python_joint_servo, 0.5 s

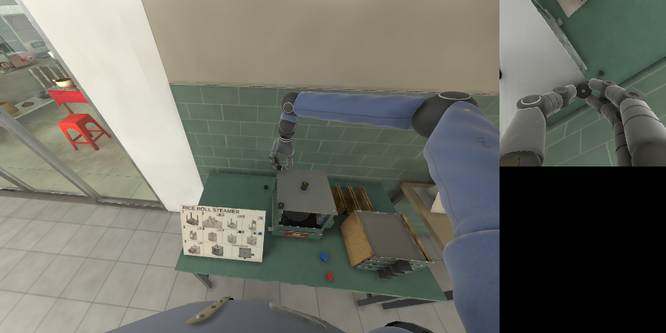R joints 90 28 -100 93 -80 -1 104, 799 -102 317, 0 0 -100, 62 78 0, 17, tips 0 -22 177, 15 19 178, -15 17 178. Torso joints 900. Base. Camera 141 1 977, 70 7 -72, 10 -100 0
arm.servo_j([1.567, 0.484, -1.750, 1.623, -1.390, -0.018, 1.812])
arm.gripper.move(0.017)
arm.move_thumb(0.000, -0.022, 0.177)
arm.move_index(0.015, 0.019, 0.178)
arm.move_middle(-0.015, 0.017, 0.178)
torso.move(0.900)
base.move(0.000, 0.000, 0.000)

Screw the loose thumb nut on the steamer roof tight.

arm.servo_j([1.605, 0.475, -1.798, 1.628, -1.359, 0.020, 2.567])
arm.gripper.move(0.003)
arm.move_thumb(0.000, 0.000, 0.168)
arm.move_index(0.015, 0.003, 0.171)
arm.move_middle(-0.015, 0.002, 0.172)
torso.move(0.896)
